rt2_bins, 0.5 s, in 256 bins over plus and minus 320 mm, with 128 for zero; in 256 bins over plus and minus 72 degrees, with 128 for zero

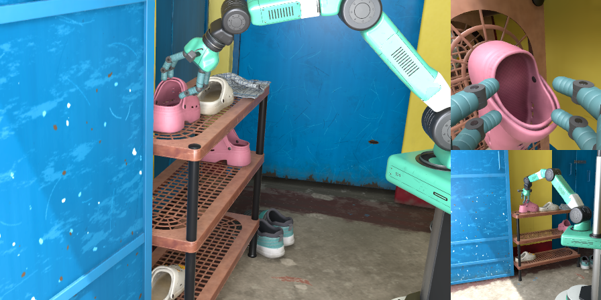R 657 -396 817, 39 -48 -78, 50 -60 62, 51, tips 18 -33 147, 18 34 147, -18 34 147, -18 -34 147. Camera 1331 1120 1231, -45 -83 -34, -88 46 5

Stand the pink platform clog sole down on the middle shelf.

0 127 129 106 130 130 127 194 128 131 128 128 125 128 128 125 128 128 131 128
